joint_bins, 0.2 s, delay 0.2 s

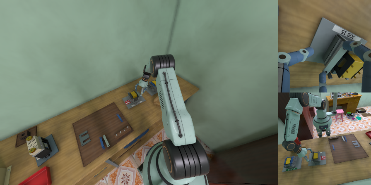R joints 28 54 74 22 55 -123, 549 -219 81, 4 28 -96, 14 95 28, 78, tips 0 -34 145, 48 22 146, -49 22 147. Torso joints 316. Base. Camera 34 164 768, 55 -39 -73, -58 -82 0

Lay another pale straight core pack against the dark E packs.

126 129 125 126 131 124 114 128 128 128 128 128 128 128 128 128 128 128 128 128
